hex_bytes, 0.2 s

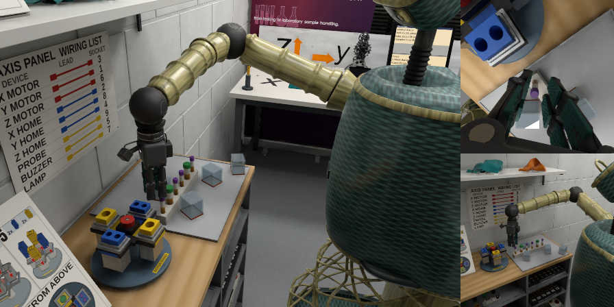R -180 535 781, 0 100 0, -40 0 92, 27. Camera 653, 2 48 88, 100 -3 0

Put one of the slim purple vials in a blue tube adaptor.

7FE8018898008007FFC2E
